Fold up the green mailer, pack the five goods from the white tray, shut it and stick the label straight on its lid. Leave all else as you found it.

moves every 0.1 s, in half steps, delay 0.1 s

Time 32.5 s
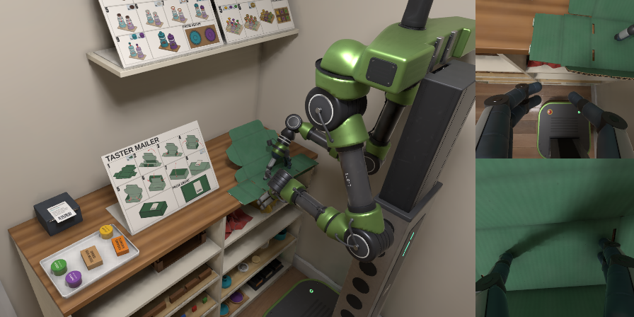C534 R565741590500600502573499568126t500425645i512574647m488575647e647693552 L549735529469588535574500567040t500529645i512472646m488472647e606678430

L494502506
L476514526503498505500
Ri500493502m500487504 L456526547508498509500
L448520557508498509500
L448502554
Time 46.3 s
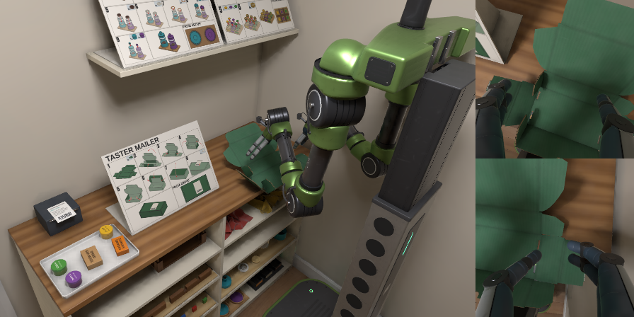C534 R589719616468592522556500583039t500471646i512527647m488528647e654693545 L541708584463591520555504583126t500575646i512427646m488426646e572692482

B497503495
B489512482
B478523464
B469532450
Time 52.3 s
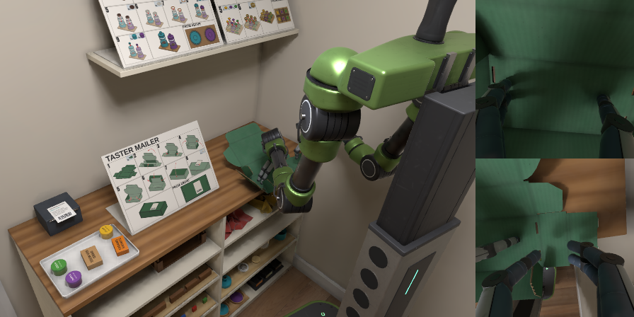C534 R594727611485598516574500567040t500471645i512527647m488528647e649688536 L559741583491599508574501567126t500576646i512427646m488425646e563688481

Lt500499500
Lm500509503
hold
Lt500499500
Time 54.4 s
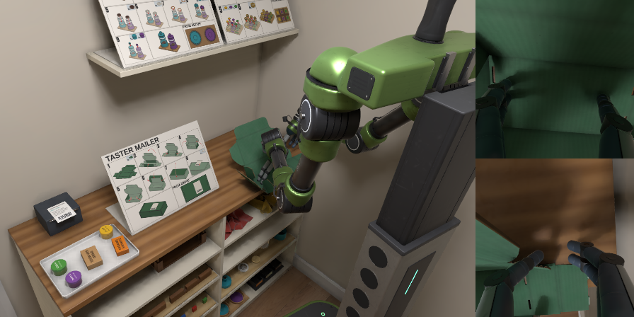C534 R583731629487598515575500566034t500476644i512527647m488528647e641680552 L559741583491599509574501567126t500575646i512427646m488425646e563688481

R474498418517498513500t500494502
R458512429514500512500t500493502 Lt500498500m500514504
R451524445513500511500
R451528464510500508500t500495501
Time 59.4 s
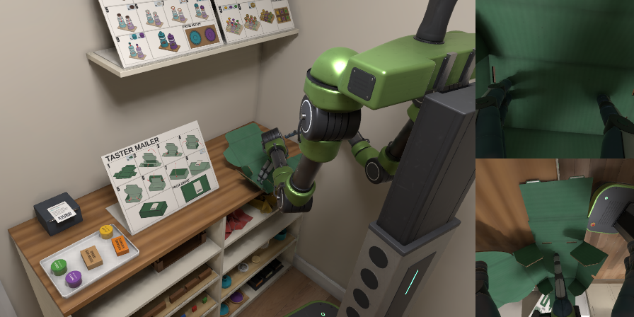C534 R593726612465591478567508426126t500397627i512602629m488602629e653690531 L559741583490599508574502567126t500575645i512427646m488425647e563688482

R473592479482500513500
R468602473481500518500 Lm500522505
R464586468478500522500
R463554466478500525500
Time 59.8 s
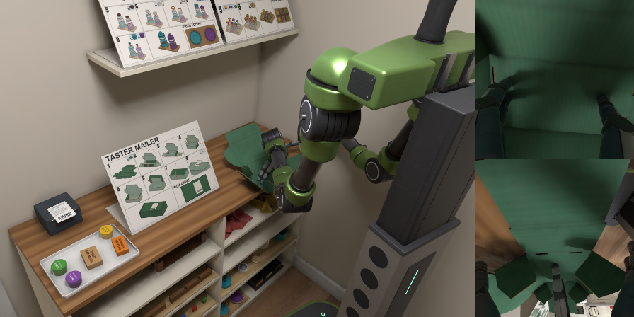C534 R587742607457584467567505426126t500397627i512602629m488602629e653690532 L559741583491599508574502567126t500576645i512427646m488426646e563688481

R463524466478500525500
R464508468479498524500t500503502i500497502m500497502 Lm500522506
R473502474483500519500t500503503
R483498482488500512500t500508507i500493506m500493506
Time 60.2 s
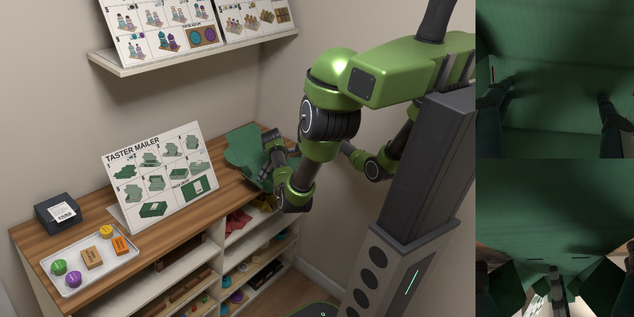C534 R583745602448575458567505426126t500398628i512601630m488602629e653690533 L559741583491599508574501567126t500575646i512427646m488426646e563688481

R487496487493502504500t500516511i500488508m500487509 Lt500494502
R488494488496502500500t500521513i500485510m500484511
R489494486496500498500 Lt500496501
R489494486496500498500t500522510i500485506m500481510
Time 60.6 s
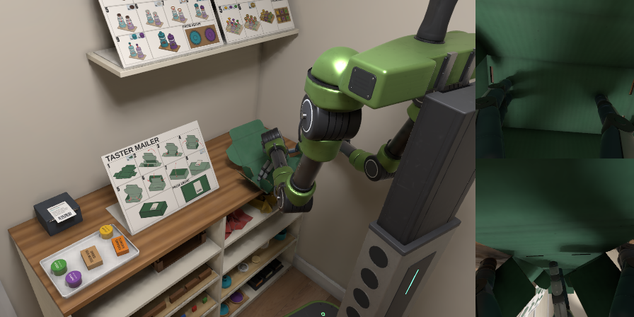C534 R582744602445570455566504425126t500411637i512587639m488593635e652689534 L559740583491599509574501567126t500572647i512427646m488426647e563688481

R490494487t500519508i500486505m500481509 Lt500498501
R491492489495500496500t500514506i500491503m500485507 Lt500499501
R492492491t500512507i500491505m500485508 Lm500521506
R493492492t500513507i500490505m500486507 Lt500500501
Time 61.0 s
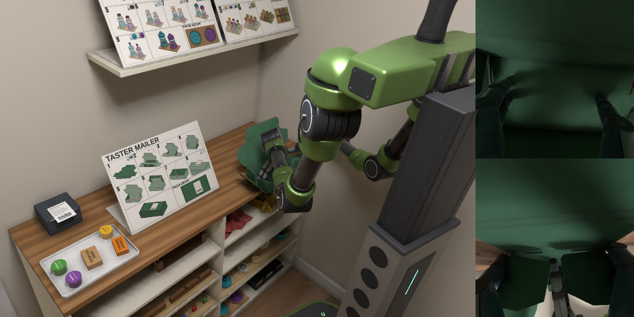C534 R581743601445569454566502425126t500422642i512575644m488581641e652689534 L559740583491599509574501567126t500572647i512427646m488427647e562688481

R494492494499500494500t500504502i500497502m500497502 Lt500500499m500520506
R496490493t500497498i500503498m500506496
R495490496t500495497i500506497m500508494 Lt500501499
R496488498501498495500t500498499i500503498m500505497 Lm500519505
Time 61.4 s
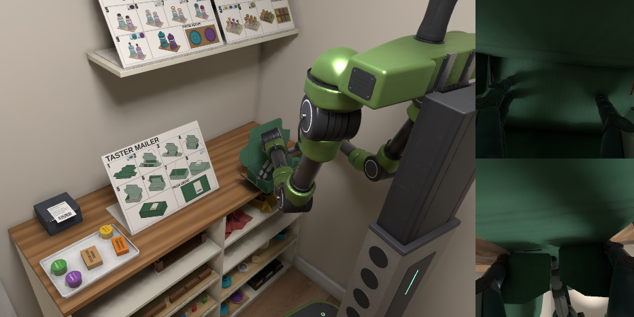C534 R581742601446570453566500425126t500421642i512574645m488581641e652689534 L559740583490599508574502567126t500573646i512427646m488428647e563688481

R500488500t500498500i500503499m500503498 Lt500501500
R501488502t500498499i500490504m500502499 Lm500517505
R501488502503498498500t500508503i500482506m500494503
R501488502t500518507i500475507m500486507 Lt500501500m500516504
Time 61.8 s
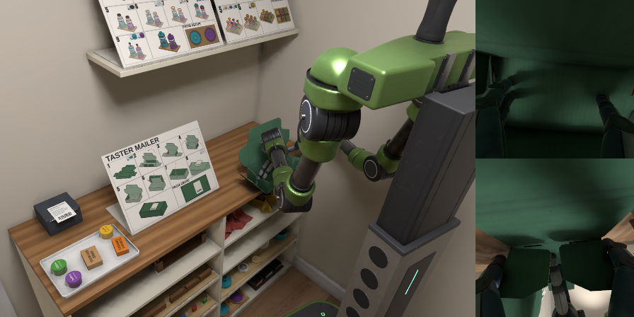C534 R581740601448571453566499425126t500417640i512574645m488587638e652689534 L559740583490599508574502567126t500574646i512427646m488429648e563688482

Rt500523508i500477506m500483508 Lm500516504
R498492501502500499500t500525508i500472503m500482508 Lm500515504
Rt500530509i500466501m500482508
Rt500520507i500472501m500491505 Lm500514504
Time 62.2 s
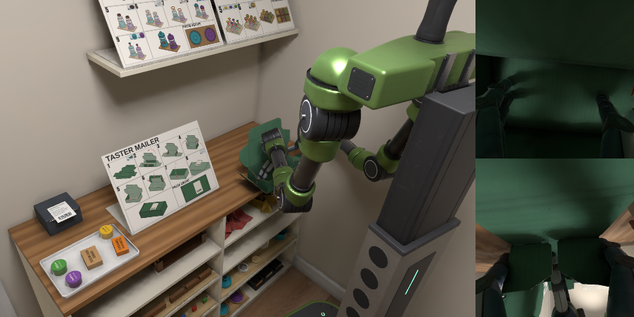C534 R581740601448572454566500425126t500426644i512569647m488574644e652689534 L559740583490599508574502567126t500574646i512427646m488428647e563688481

Rt500513505i500478501m500497503 Lt500502500
Ri500477502 Lm500514504
Rt500517505i500474502m500492503 Lt500502499m500513504
Rt500523506i500469502m500486505
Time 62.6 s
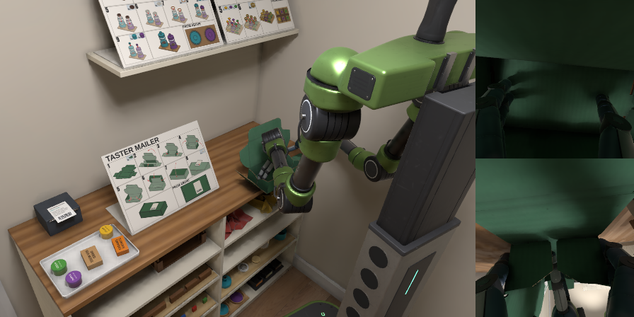C534 R581739601448571454566500425126t500426645i512568645m488577645e652689533 L559740583490599509574502567126t500574647i512427646m488428647e563688481

Rt500528507i500465502m500482506 Lm500512504
Rt500529507i500464502 L501520495499502498500t500495499i500507500m500510500
Rm500485505 L501510495500502504500t500489499i500512500m500512499
Ri500463502m500486505 L502500496501502509500t500488500i500512500m500511500
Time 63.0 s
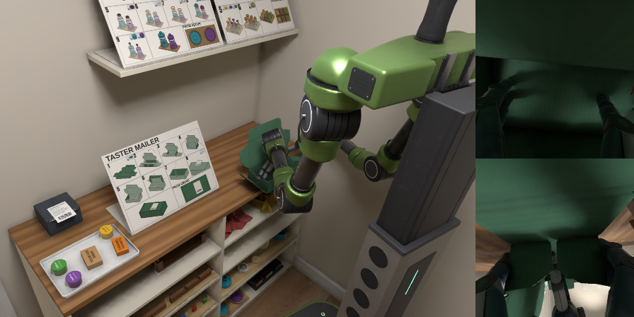C534 R581739601448571454566500425126t500427645i512568645m488574645e652689533 L559740583489599509574502567126t500574645i512430647m488427646e563688481

L502488496501502513500t500485501i500511500m500515501
R493496500 L494476494501502518500t500483502i500512500m500515501
R481498504502496499500m500488504 L480458486505500520500t500484501i500512500m500513500
R468498509502494499500 L467442480509498523500t500486501i500512500m500512500
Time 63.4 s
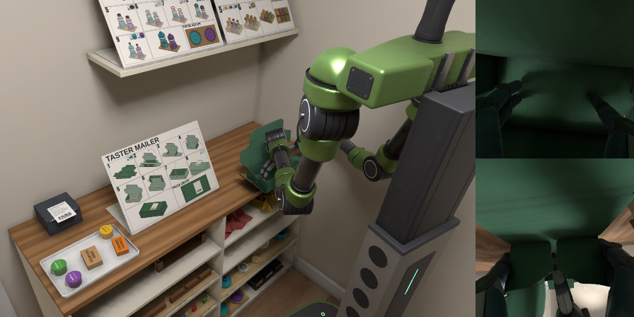C534 R580739601448571453566500425126t500426645i512568645m488574645e652689533 L558739583482598511574506567098t500559645i512445647m488444646e564689479

R459500513502492499500 L458432476512496523500t500487500i500512500m500513500
R453500514502492499500i500462501 L454430474513496522500t500487500i500512500m500513500
R451500515502492499500 L453432472513496522500t500488500i500512500m500512500
R457498514 L458440476512496521500t500488500i500512500m500512500
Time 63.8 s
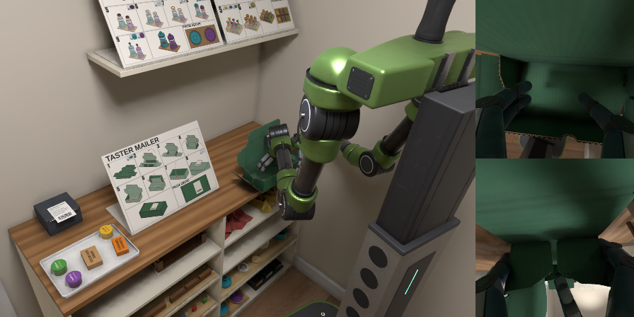C534 R573739604450571451570500428126t500426645i512568645m488574645e648687540 L550727579469593518572511569064t500542645i512461647m488460646e564691473

R470498508i500461501m500490504 L472458484t500488500i500512500m500512500
Lt500488500i500512500m500512500
Lt500488500i500512500m500512500
L500498496t500497499i500503499m500502499
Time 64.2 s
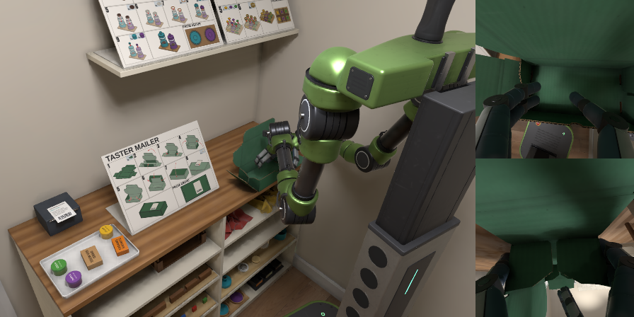C534 R569739605451572450571500430126t500427645i512568645m488575645e646685543 L547721578463591520570513570037t500528646i512474647m488473646e565691471

Lt500488496i500510497m500509498
Ri500460502m500490504 Lt500496500i500503500m500504500
Lt500492498i500507499m500506499
Lt500504502i500498501m500498501
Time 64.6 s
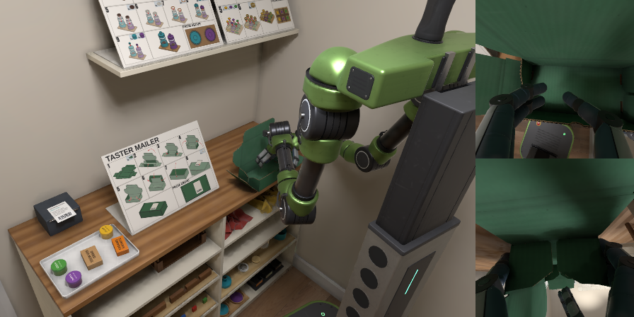C534 R569739605451572450571500429126t500427645i512568645m488575645e645685543 L547721578463591520570513570024t500521644i512480646m488479646e565691471

Rt500530506i500457501m500489504 L497496490t500498500i500502500m500502500
Rt500532507i500455501m500488505 L478484459500498504500t500503502i500498501m500498501
L461470426501498509500t500495499i500504499m500504499
Rt500532506i500454500 L447458399500498512500t500502501i500498501m500500501
L442454386498498513500
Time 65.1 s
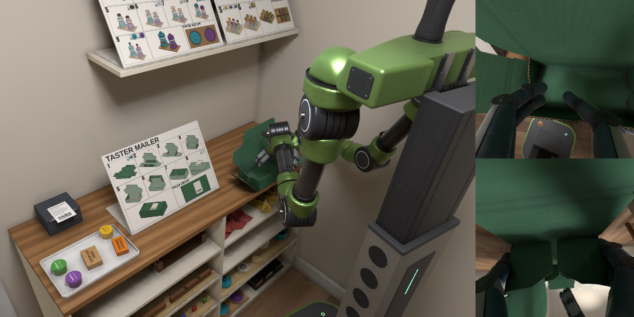C534 R569739605451572450571500429126t500427645i512568645m488576645e645685543 L543719571460589520569515571022t500520645i512481646m488480646e565692463

L442452383498498513500t500503501
L442460383497498514500
L448484385489500521500
Ri500453500m500488504 L451510387480500528500
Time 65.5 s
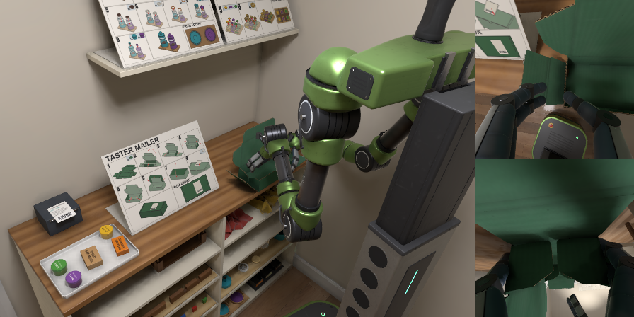C534 R569739605451572450571500429126t500428645i512568645m488576645e646685543 L535712555455587520568519571026t500522645i512479647m488479647e566693453

L457530388472502535500
L461542395473502537500
L473560419485506534500
L483578447499510533500
